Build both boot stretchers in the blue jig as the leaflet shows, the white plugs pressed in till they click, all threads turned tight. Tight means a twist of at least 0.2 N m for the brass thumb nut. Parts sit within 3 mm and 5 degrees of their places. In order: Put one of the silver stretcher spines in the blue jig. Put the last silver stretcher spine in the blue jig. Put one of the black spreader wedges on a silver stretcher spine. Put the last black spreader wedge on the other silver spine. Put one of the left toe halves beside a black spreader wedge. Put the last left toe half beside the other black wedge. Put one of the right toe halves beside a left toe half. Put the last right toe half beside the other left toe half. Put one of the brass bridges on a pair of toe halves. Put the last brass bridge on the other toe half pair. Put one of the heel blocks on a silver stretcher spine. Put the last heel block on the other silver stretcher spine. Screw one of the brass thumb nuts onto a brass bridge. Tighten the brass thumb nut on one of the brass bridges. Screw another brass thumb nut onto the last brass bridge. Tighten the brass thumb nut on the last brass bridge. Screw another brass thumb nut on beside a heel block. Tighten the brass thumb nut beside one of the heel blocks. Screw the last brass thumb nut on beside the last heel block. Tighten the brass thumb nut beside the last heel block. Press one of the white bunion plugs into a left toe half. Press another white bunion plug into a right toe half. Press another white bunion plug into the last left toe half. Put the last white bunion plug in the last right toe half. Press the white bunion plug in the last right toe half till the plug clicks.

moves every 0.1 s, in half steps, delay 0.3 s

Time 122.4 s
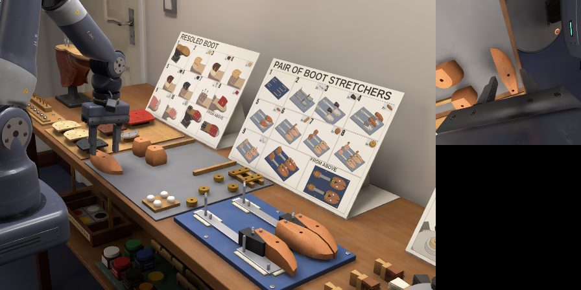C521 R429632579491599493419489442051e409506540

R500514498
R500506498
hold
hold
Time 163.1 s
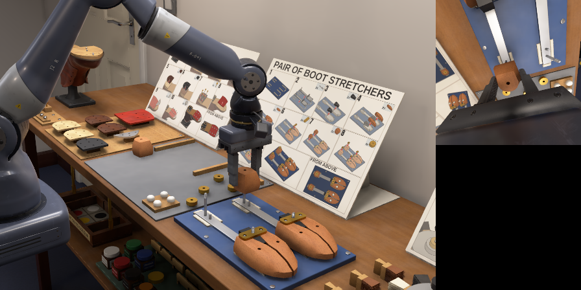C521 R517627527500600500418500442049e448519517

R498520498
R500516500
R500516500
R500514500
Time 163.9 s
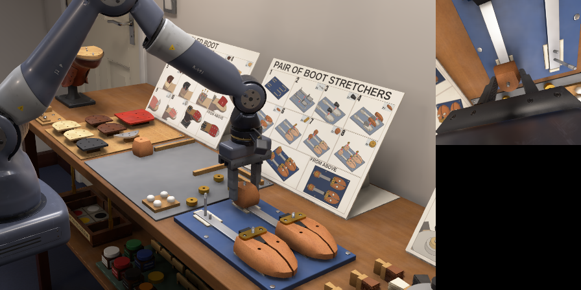C521 R517635527500600500418500442049e452522518

R498500498500500500510
hold
hold
hold
hold
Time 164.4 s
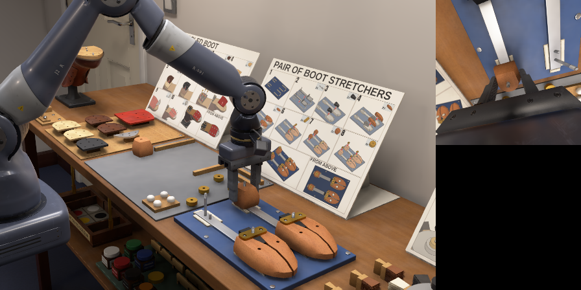C521 R517635527500600500418500442055e452522518

hold
R500484500
R500466500
R498450500
R494444503500500500507
R476452526
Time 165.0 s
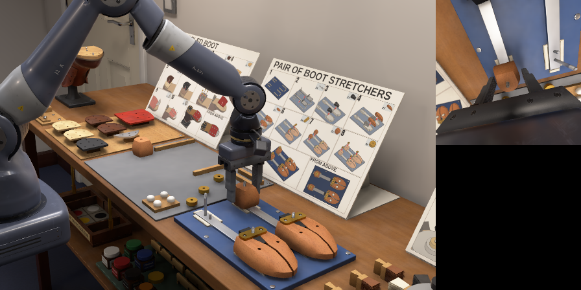C521 R517633527500600500418500442059e450521517

R452466555
R437484571
R432498576
R430504581
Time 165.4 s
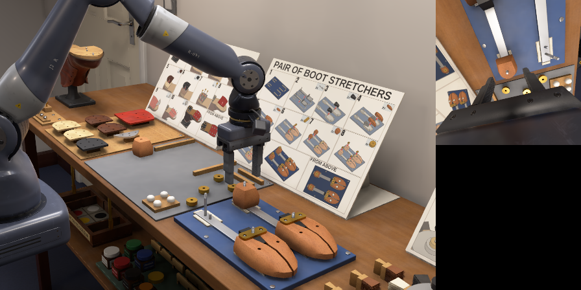C521 R512622533500600500418500442066e443515519

R430504581
R428504581
R428502581
R430502581
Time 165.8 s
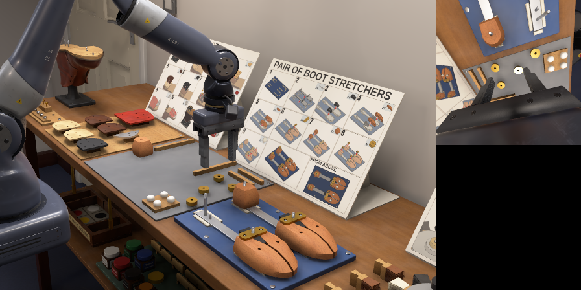C521 R499623548500600499418500442066e435511526

R430502581
R428504581
R428504581
R430504581
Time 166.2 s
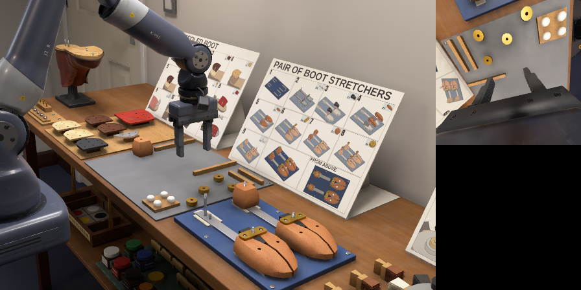C521 R484623566500600499418500442066e427509533

R430502581
R430502581
R430504579
R432504578
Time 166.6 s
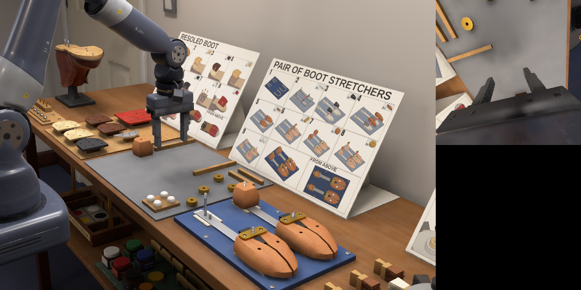C521 R469624583500600499418500442066e422510540

R439504571
R457514548
R478520524
R493514507
